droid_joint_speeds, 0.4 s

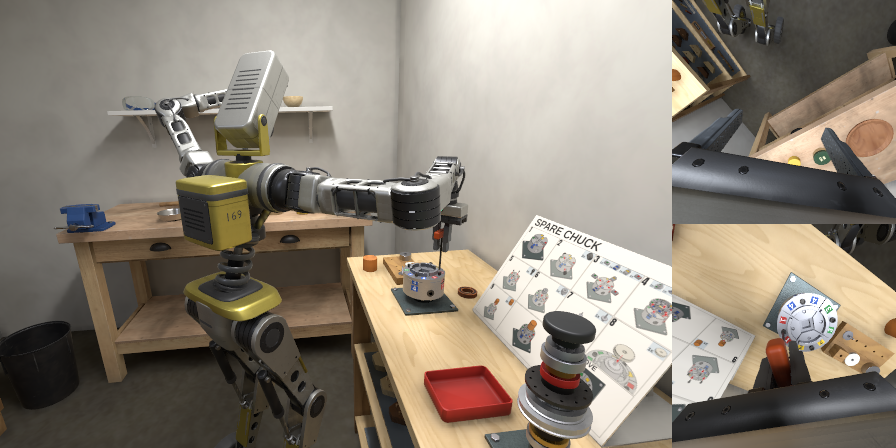R joints 76 98 -70 113 95 -96 17, 310 -462 178, 0 0 -100, 3 100 0, 15. L joints -3 131 30 101 136 -101 29, 331 316 411, 0 0 -100, 0 100 0, 110. Torso joints 433. Base. Camera -552 -799 509, 74 60 -28, 62 -78 -3

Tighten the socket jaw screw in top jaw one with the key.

[-0.07, 0.00, 0.10, 0.01, 0.01, -0.03, -2.14, 1.00, 0.00, 0.00, 0.00, 0.00, 0.00, 0.00, 0.00, 0.00, 0.000, 0.000, 0.000, 0.000]
